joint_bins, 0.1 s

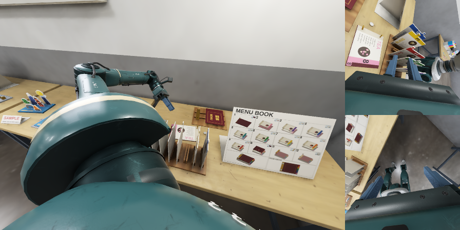R joints 139 44 -108 106 -52 97 -120, 375 -182 457, 0 0 -100, 0 -100 0, 110. L joints 74 97 -94 75 -30 86 -66, 327 503 229, 19 -79 -58, -61 -56 56, 27. Torso joints 485. Base. Head 59 40. Camera 73 73 602, 40 65 -64, 86 -52 0

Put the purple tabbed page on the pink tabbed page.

128 128 128 128 128 128 128 255 140 132 132 143 110 133 114 56 128 128 128 128 128 128
